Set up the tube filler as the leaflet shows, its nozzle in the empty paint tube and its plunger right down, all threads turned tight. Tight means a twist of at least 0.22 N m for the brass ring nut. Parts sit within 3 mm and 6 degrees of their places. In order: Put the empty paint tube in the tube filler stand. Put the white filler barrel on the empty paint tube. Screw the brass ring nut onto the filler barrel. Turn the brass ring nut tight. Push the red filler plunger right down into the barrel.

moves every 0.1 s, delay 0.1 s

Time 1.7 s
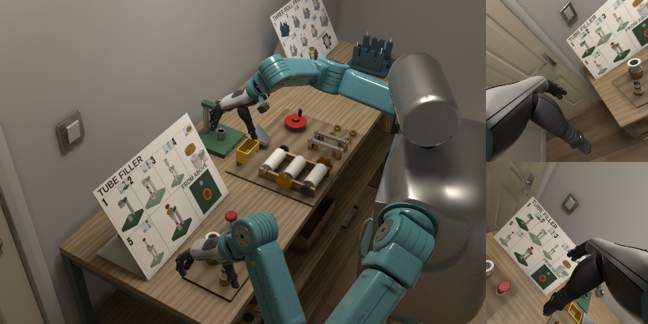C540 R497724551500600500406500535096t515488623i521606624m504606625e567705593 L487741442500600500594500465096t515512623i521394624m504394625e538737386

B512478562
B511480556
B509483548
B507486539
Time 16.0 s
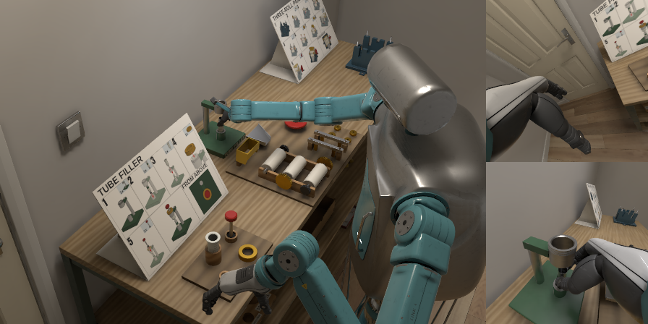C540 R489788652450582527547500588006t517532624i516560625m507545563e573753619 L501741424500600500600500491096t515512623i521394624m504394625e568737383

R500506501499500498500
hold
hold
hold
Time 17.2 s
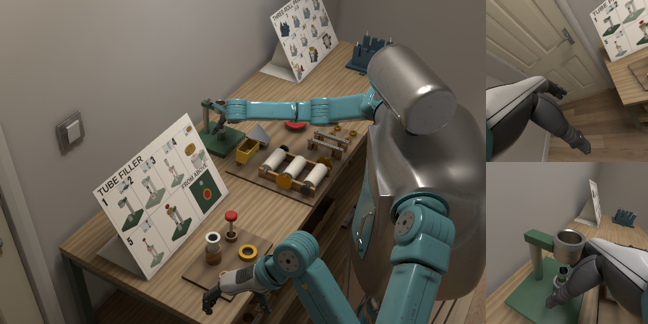C540 R488790653454585524547500588087t515495625i519599626m501594626e571753618 L501741424500600500600500491096t515512623i521394624m504394625e568737383

hold
hold
hold
hold
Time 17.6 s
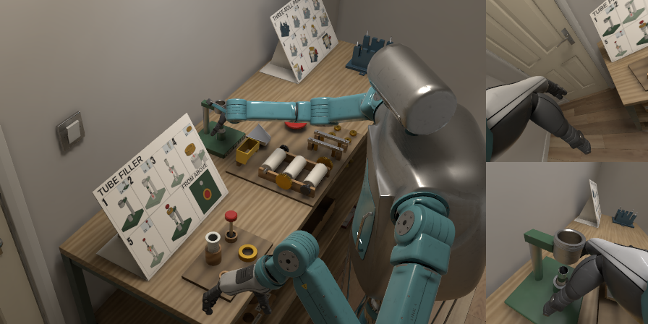C540 R488790653454585524547500588096t515487623i521605625m504606625e571753618 L501741424500600500600500491096t515512623i521394624m504394625e568737383

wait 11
R508497495t500509502i500496501m500495501
R518493490t500514502i500490501m500490501
R526489483500498499500t500515501i500489500m500488500e523500514
R527486477500494498500t500511500i500492499m500489500
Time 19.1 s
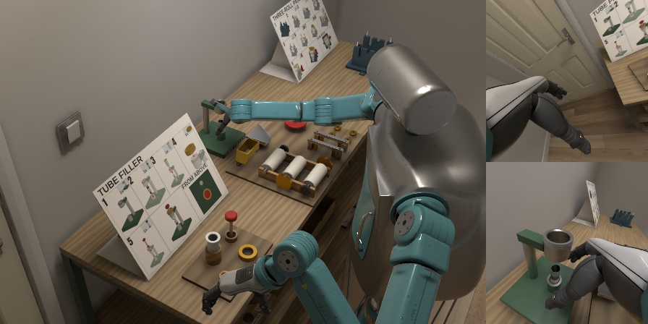C540 R493788650454585524547500588084t515498625i521596627m504599626e574754619 L501741424500600500600500491096t515512623i521394624m504394625e568737383

R518484471499489497500t500509499i500492499m500489499
R506484467498485496500t500504500i500496500m500495500
R498485467498482496500t500503500i500495500m500495500
R495486467499481496500t500503500i500499500m500499500
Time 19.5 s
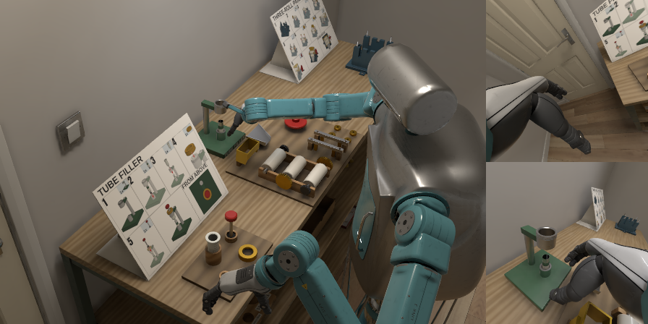C540 R499782637454587515531500595065t515508624i521587625m504588625e582753624 L501741424500600500600500491096t515512623i521394624m504394625e568737383

R495486467499481496500t500507500i500497500m500498500
R495485467499482496500t500499500i501499500e495493503
R494485468499482496500t500503500i500496500m500497500
R494486468500482495500t500497500i500499500m500498500
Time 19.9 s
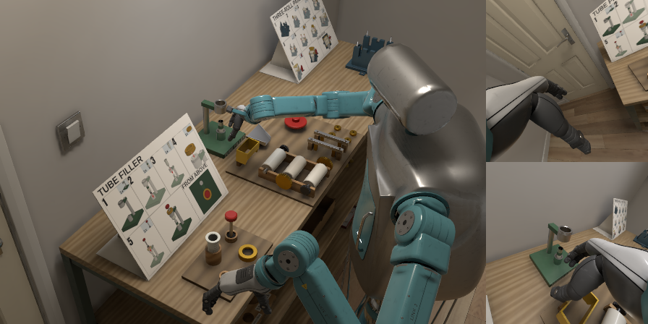C540 R497776622457590502504500600059t515511625i521585625m504586625e581751625 L501741424500600500600500491096t515512623i521394624m504394625e568737383

R495487467500481495500
R495486467500481496500
R495487467500482496500
R494488466501482496500
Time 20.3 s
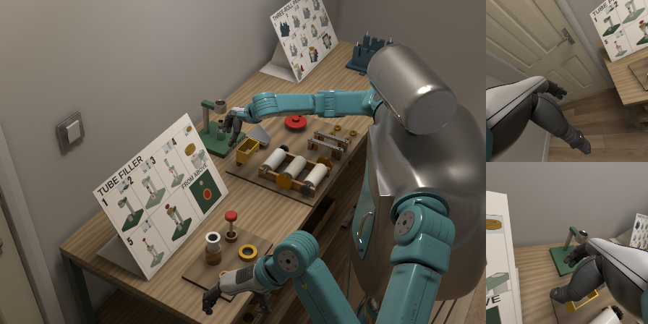C540 R495770608464593492477500597059t515510625i521584625m504584625e577749624 L501741424500600500600500491096t515512623i521394624m504394625e568737383

R494489466501482497500
R495490466501481497500e487495495
R495491466501481496500
R495492466502482496500
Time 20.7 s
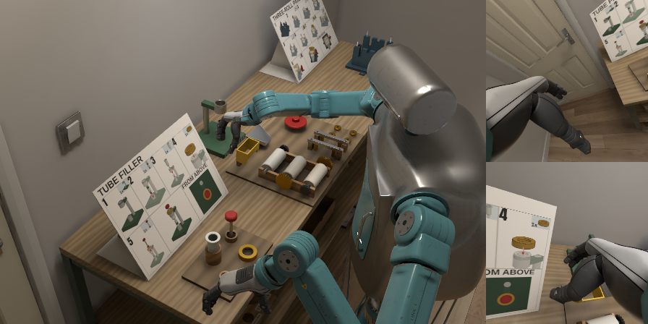C540 R492765593472595485451500587060t515509625i521584625m504584625e571748622 L501741424500600500600500491096t515512623i521394624m504394625e568737383

R495493465502482497500
R495494464502482497500
R495496464502482497500
R495497464503482497500
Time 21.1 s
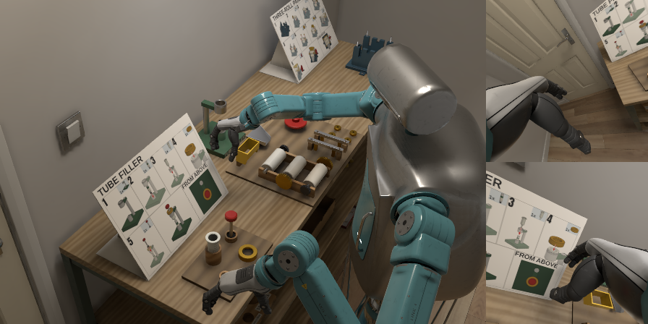C540 R490763578482597482430500571060t515509625i521584625m504584625e564747617 L501741424500600500600500491096t515512623i521394624m504394625e568737383

R496498464503481498500
R496499464503481498500e486496488
R496501464503482498500e486495487
R496501463503482498500
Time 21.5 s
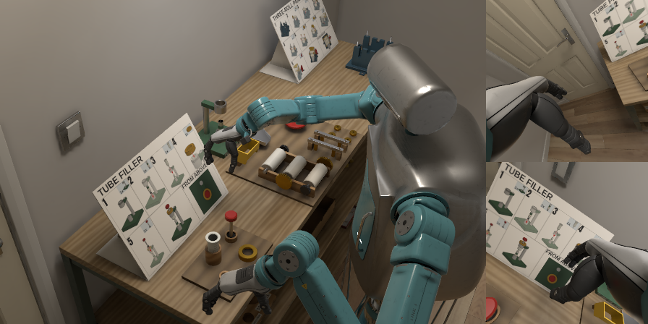C540 R489762562490598483413500549060t515509625i521584625m504584625e558746611 L501741424500600500600500491096t515512623i521394624m504394625e568737383

R497503462503482499500
R497504462503482499500
R496504462504482499500
R497505462504482499500
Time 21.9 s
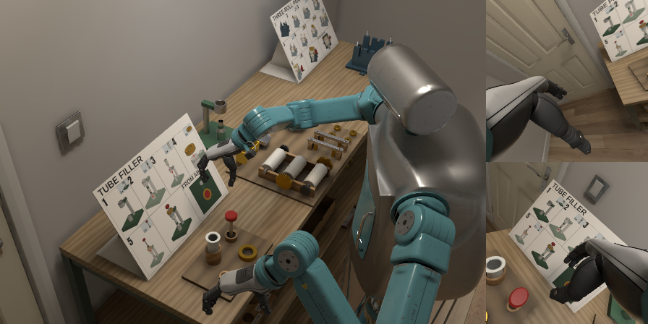C540 R487763546497599486403500524060t515509625i521584625m504584625e552746604 L501741424500600500600500491096t515512623i521394624m504394625e568737383

R497506462504481500500
R497506462503481500500
R497506462503482500500
R498506462504482501500
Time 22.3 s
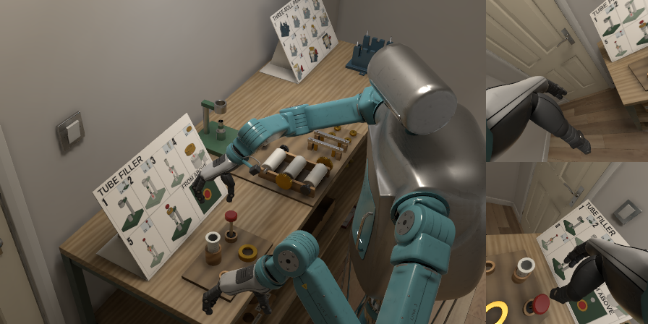C540 R486766530501600492400500497060t515509625i521584625m504584625e546745595 L501741424500600500600500491096t515512623i521394624m504394625e568737383

R498508464504482501500e491495481
R498511468503482501500e493496484
R498514477503484501500
R499516485502487501500
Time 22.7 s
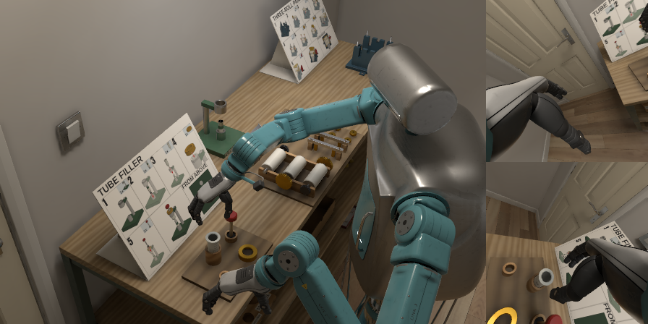C540 R485770516501600498404500471060t515509625i521584625m504584625e542743586 L501741424500600500600500491096t515512623i521394624m504394625e568737383

R500511493501492501500
R500506498500496501500
hold
R500501501500500500500
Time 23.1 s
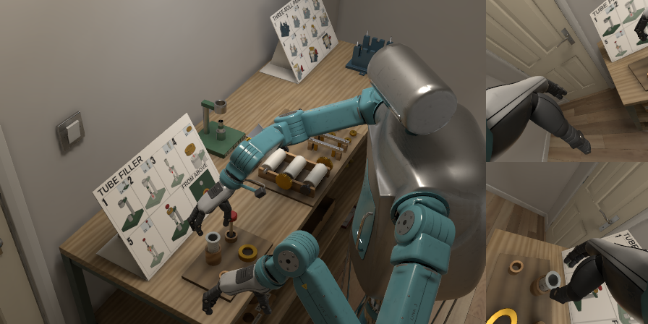C540 R485774513500600500408500461060t515509625i521584625m504584625e542744584 L501741424500600500600500491096t515512623i521394624m504394625e568737383

hold
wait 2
R501507500499500501500t500501500
R501515500499500502500t500505500i500497500m500498500
R501518500t500502500i500498500
